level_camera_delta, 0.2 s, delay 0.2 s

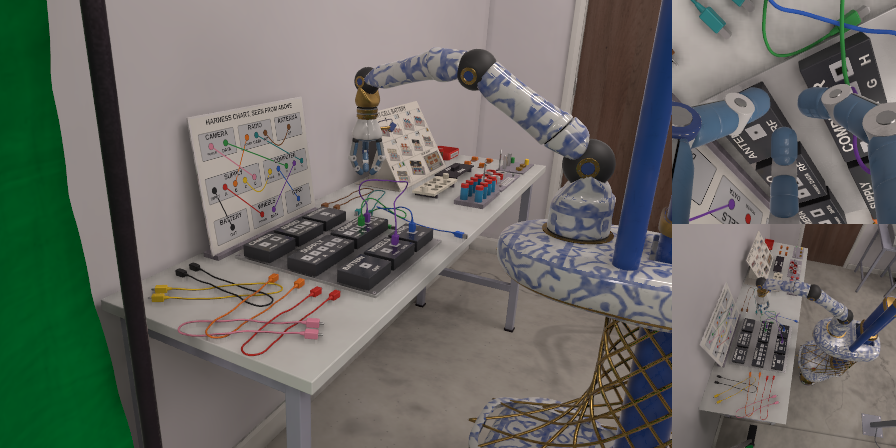R 90 406 1574, 1 100 0, 2 0 -100, 22, tips 0 -19 147, 16 9 146, -16 9 146. Base. Camera 1375, 0 34 94, 100 0 0

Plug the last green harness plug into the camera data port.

R489571514500495501501t500500500i500500500m499500500 B500500500
